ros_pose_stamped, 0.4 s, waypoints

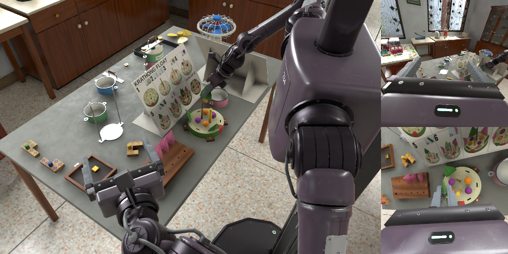R 362 -424 224, 50 7 -87, -37 -88 -28, 10. L 456 258 591, 57 -82 -7, -82 -58 0, 110. Base. Camera 246 594 1041, 13 -69 -71, -98 -19 0
right_pose: {position: {x: 0.3617, y: -0.4242, z: 0.2242}, orientation: {x: -0.940, y: 0.222, z: -0.243, w: 0.092}}
right_gripper: {position: 0.0105}
left_pose: {position: {x: 0.4564, y: 0.2578, z: 0.5907}, orientation: {x: 0.650, y: -0.336, z: 0.605, w: 0.315}}
left_gripper: {position: 0.1100}
base: {forward: 0.0000, left: 0.0000, turn_left: 0.000}

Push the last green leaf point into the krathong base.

right_pose: {position: {x: 0.3346, y: -0.5014, z: 0.1722}, orientation: {x: -0.940, y: 0.221, z: -0.244, w: 0.089}}
right_gripper: {position: 0.0005}
left_pose: {position: {x: 0.4566, y: 0.2572, z: 0.5906}, orientation: {x: 0.650, y: -0.336, z: 0.605, w: 0.315}}
